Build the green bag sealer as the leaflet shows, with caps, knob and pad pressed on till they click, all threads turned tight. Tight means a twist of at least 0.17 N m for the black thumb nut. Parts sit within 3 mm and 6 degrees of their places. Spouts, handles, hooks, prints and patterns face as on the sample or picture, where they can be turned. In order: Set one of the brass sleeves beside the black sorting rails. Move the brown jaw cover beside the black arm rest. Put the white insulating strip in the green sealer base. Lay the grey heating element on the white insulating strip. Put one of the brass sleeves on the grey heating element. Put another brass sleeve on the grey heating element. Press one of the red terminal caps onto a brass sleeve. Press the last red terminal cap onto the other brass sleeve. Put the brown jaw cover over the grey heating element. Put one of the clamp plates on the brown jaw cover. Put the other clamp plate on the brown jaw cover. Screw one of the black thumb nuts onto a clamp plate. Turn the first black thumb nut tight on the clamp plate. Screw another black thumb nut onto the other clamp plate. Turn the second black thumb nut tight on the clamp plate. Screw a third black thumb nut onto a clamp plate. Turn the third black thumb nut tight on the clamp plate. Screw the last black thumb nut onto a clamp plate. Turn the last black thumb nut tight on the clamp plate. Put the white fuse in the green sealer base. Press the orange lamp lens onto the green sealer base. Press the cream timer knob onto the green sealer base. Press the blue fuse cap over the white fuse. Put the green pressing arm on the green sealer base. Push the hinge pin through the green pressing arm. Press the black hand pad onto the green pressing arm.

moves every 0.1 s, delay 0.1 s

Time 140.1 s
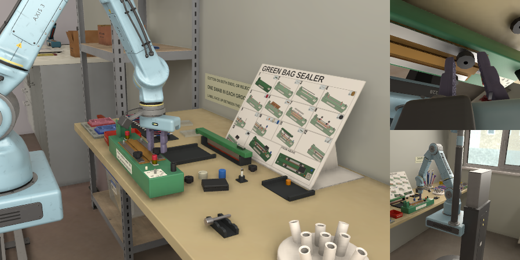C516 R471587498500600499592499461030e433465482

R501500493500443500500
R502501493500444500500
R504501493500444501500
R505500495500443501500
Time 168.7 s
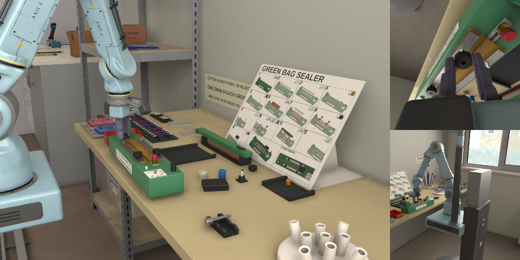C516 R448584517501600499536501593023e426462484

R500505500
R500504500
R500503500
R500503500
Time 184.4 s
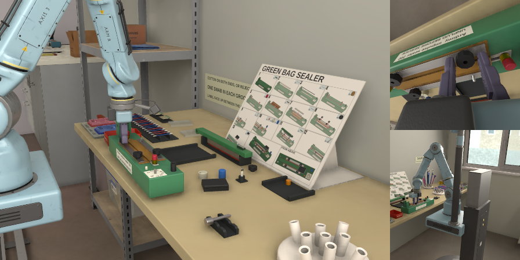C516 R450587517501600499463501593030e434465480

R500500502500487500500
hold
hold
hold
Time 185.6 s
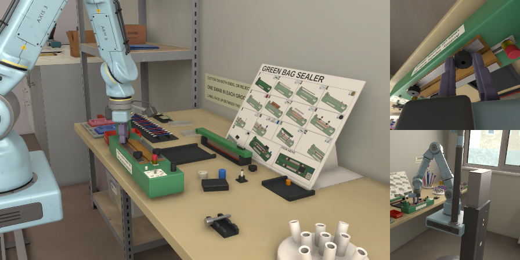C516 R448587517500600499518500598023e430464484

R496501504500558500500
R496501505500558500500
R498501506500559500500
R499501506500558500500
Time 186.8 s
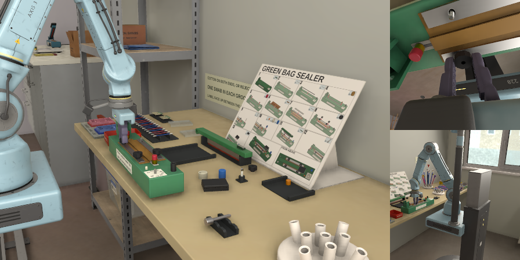C516 R447587523501600500529500404023e414464504

R506501499500558500500
R506501498500558500500
R505501497500557500500
R504501496500557500500
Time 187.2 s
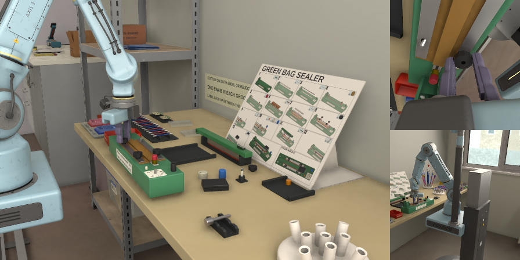C516 R449587523501600500453500412023e410465511

R503501495500558500500
R502501494500558500500
R501501494500558500500
R499501494500558500500
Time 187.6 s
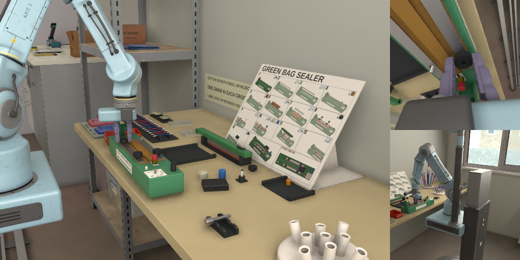C516 R451587521501600500400501492023e405468519

R498501495500558500500
R497501495500558500500
R496501496500558500500
R495501497500554500500
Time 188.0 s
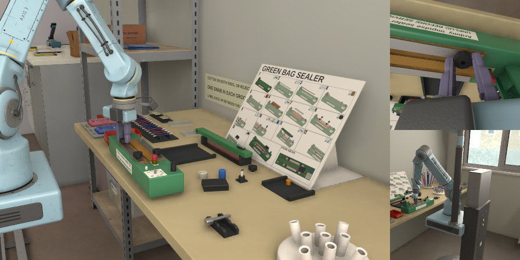C516 R451587519501600500423501564023e399473528

R497501499500533500500
R499501500500511500500
hold
hold
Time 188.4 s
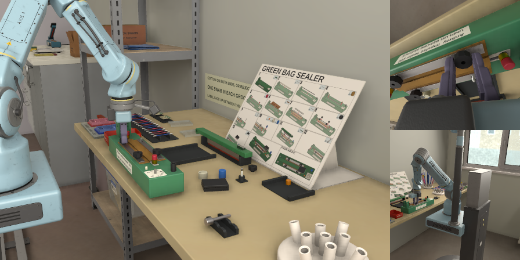C516 R449587518501600500476500597023e394478534

R500501500500500500510
R500501500500500500507
hold
hold
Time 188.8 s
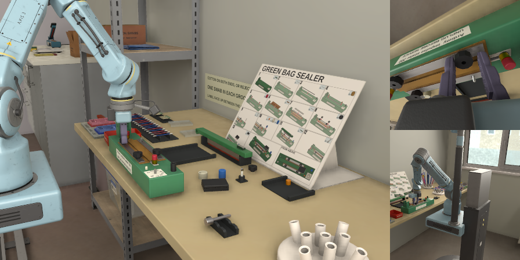C516 R449587517501600500476500597030e394478534

R501500501500486500500
R504500501500463500500
R506500502500448500500
R506500504500442500500
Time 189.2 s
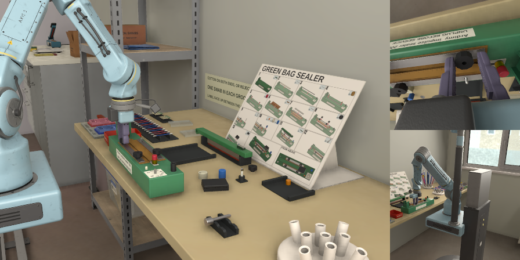C516 R450587518501600500443501582030e396476531

R504499506500441500500
R502499506500442501500
R501500507500442501500
R500500507500442500500
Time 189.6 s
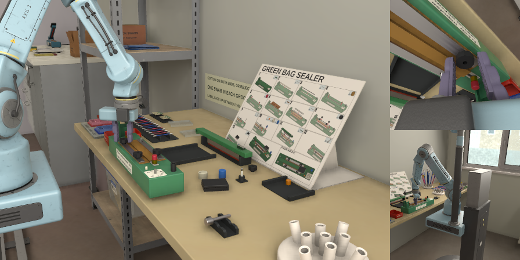C516 R452587520500600500400500507030e404470521

R498500506500443500500
R496500506500443500500
R495500505500443500500
R494500504500442500500
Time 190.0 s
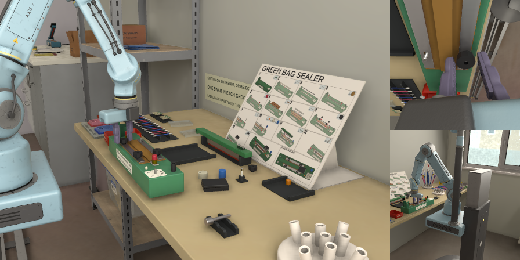C516 R451587523501600500432500427030e409466514

R494500502500443501500
R493500501500443501500
R493500499500442500500
R493500498500443500500
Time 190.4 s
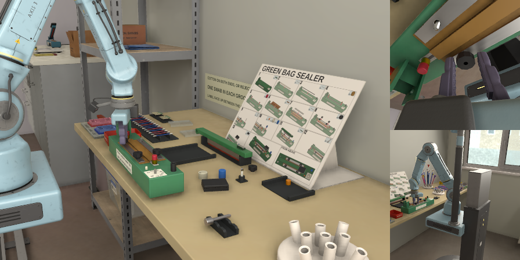C516 R448587524500600500513500401030e414464507

R494500496500443500500
R495500495500442500500
R496500494500442500500
R498500494500443500500
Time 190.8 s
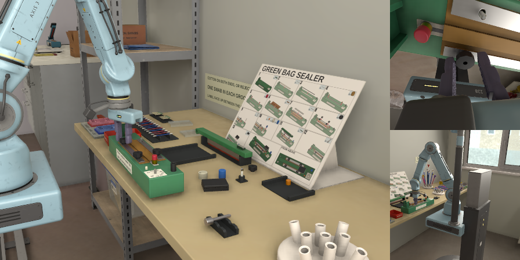C516 R445587522500600500585499448030e418463500

R499500493500443500500
R500500493500443500500
R502500493500443500500
R503500494500443500500e511501485
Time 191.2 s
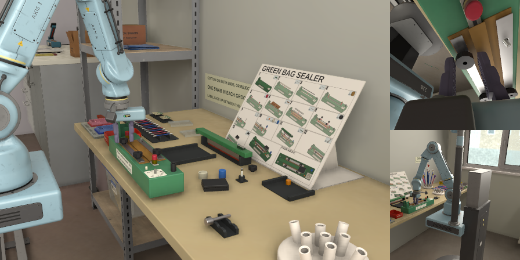C516 R445587519501600499595499532030e422463493

R505500495500442501500e512501485
R506500496500442501500
R507500497501442500500
R507500499501443500500
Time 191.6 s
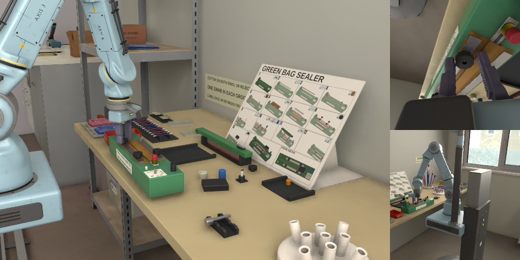C516 R447587517500600499545501589030e428463486

R506500500500451500500
R503500502500467500500
R501500502500481500470
R501500501500493500500
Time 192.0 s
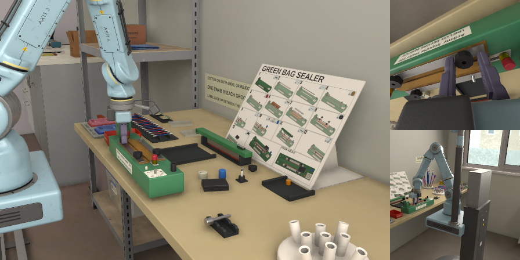C516 R449587517501600500472500596030e433465481

hold
hold
hold
R500500500
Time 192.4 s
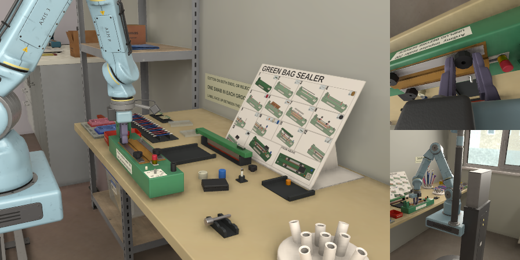C516 R449587517501600500469500595023e434465480

R499500500500513500500
R497501500500535500500
R495501500500550500500
R495501501500555500500
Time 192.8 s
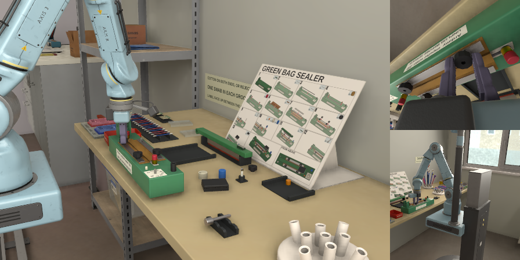C516 R448587517501600500503500600023e432465482

R495501502500557500500
R495501503500556500500
R496501504500556500500
R497501505500557500500
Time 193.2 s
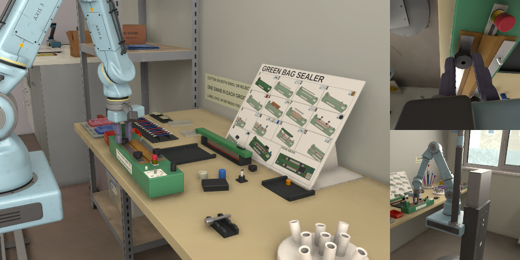C516 R446587518501600500577500563023e426463488

R498501506500556500500
R500501506500555500500
R501501506500556501500
R502501506500556501500
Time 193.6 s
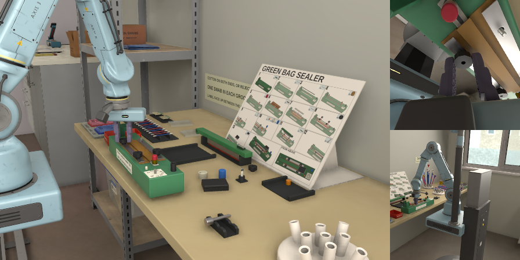C516 R445587520501600500599499483023e421463495

R503501505500556501500
R504501505500556500500e490502517
R505501504500557500500e490503518
R506501503500556500500e491503516
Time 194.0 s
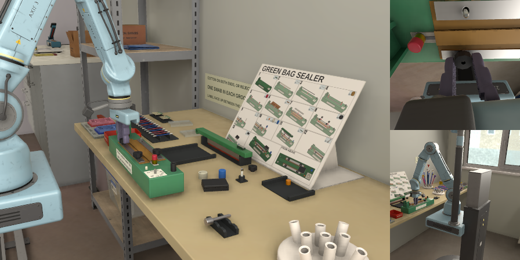C516 R447587522501600500552499414023e416463502

R506501501500556500500e491504515
R506501500500555500500e491504515
R506501499500556500500e491504515
R505501498500556500500e491505516
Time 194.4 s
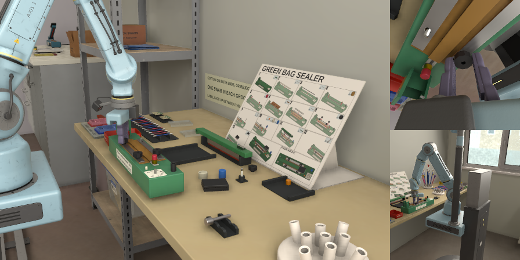C516 R449587523500600500469500405023e412465508

R505501497500556500500
R504501496500556500500
R503501495500555500500
R502501495500555500500
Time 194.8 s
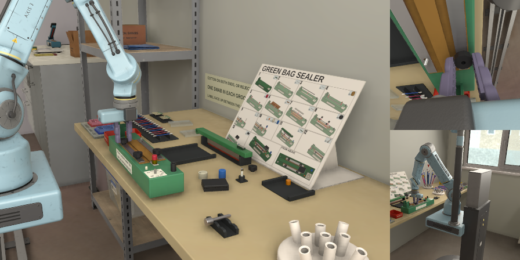C516 R451587521500600500408500460023e408467515

R501501494500556500500
R499501495500556500500
R498501495500556500500
R497501495500555500500
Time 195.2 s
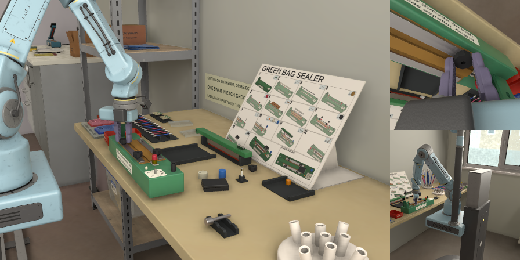C516 R451587519501600500410501544023e402470523

R496501496500556500500
R495501497500556500500
R496501498500543500500
R498501500500521500500
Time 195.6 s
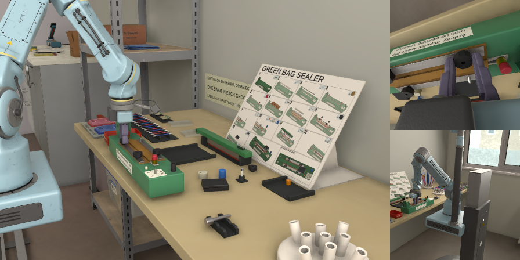C516 R449587518501600500470500595023e395477532

hold
hold
R500501500500502500510
R500501500500501500506
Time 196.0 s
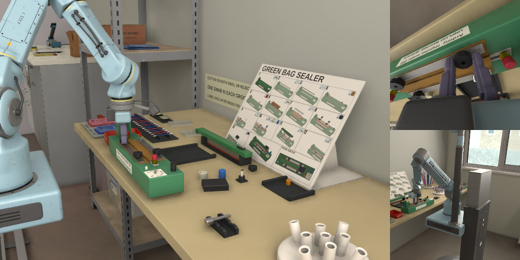C516 R449587518501600500480500598023e394478535

hold
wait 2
R500499500
R500497499
R503491498
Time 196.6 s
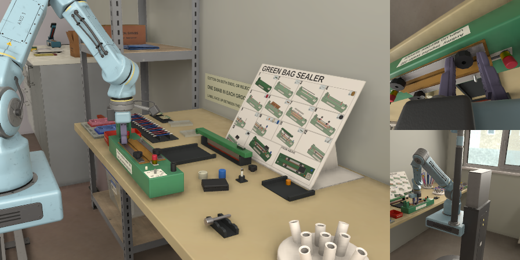C516 R449587517501600500480500598029e394478535

R509486498500496500503
R525486498500484500500
R542490497500471500500
R551495495500461501500
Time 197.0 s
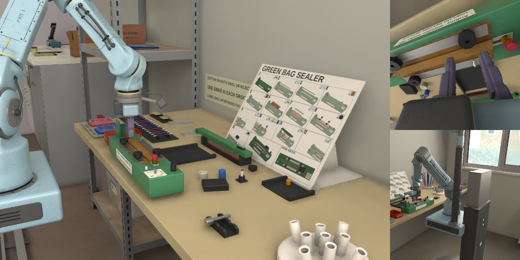C516 R454582517501600500470500595032e396476531

R554498495500455500500
R555500495500454500500
R554502496500454500500
R554504496500454500500
